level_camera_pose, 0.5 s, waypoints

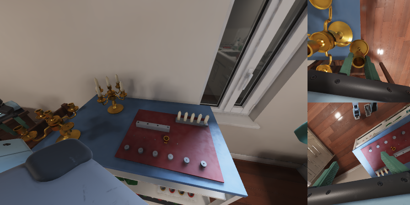R 250 108 52, 0 100 0, -86 0 50, 110. L -607 373 301, 2 100 3, -42 3 -91, 29. Base. Head 30 36. Camera 588, 0 59 80, 100 0 0
R563527263500600500414500550110 L348593325502600503458503409029 B500500500 E500500

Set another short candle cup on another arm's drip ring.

L350594325502600503457503410000
